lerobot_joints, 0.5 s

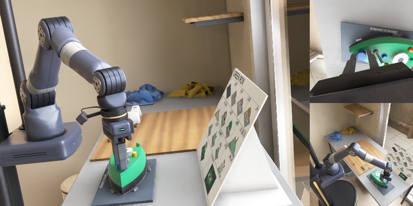R joints 53 58 50 -1 72 103, 420 -483 886, -1 0 -100, -40 92 0, 34. Torso joints 467. Base. Camera 591 -1496 1269, -6 97 -22, 99 3 -12
{"j1.pos": 53.1, "j2.pos": 57.7, "j3.pos": 50.3, "j4.pos": -0.6, "j5.pos": 72.3, "j6.pos": 103.3, "grip.pos": 31, "t1.pos": 467.3, "forward.pos": 0.0, "left.pos": 0.0, "turn_left.pos": 0.0}

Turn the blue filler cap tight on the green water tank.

{"j1.pos": 53.1, "j2.pos": 57.3, "j3.pos": 51.2, "j4.pos": -0.6, "j5.pos": 71.2, "j6.pos": 44.8, "grip.pos": 31, "t1.pos": 467.3, "forward.pos": 0.0, "left.pos": 0.0, "turn_left.pos": 0.0}
